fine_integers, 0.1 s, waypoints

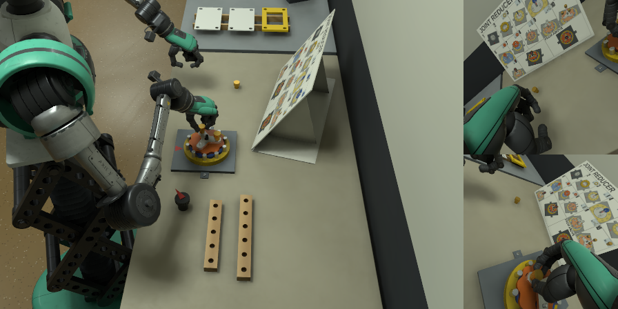R 374 -3 80, 2 2 -100, 95 32 2, 13, tips 15 33 124, 24 61 124, 6 60 124, -10 43 56, -22 42 51. L 395 258 100, 1 0 -100, -94 34 -1, 11, tips 17 -28 106, 17 -66 108, 6 -44 74, -10 -40 66, -21 -39 59. Base. Camera 141 -1041 1051, 21 67 -72, 95 -30 0
37394,-316,7986,18248,25514,347,1283,1451,3263,12385,2376,6081,12431,589,6011,12428,-1040,4256,5596,-2204,4152,5123,39521,25763,10010,-18063,25662,-97,1111,1713,-2841,10605,1750,-6554,10766,615,-4350,7409,-989,-4030,6584,-2091,-3948,5923,0,0,0

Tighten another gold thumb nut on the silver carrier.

37705,-223,8150,23159,20802,275,0,1651,4363,12086,2276,5781,12331,589,5611,12327,-1078,4286,5565,-2139,4174,5203,39559,25808,9947,-18193,25589,-143,1106,1804,-2826,10627,1743,-6569,10844,612,-4371,7357,-994,-4034,6564,-2107,-3911,5921,-5,33,8
